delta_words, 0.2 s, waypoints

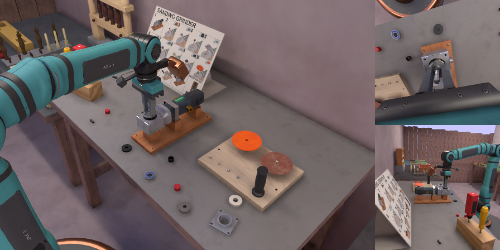R -125 670 913, 1 100 -1, -67 2 74, 21. Base. Camera 810, 0 63 78, 100 0 0

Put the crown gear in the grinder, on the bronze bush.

R right 1 down 3 tipaway 0 close 10 B500500500
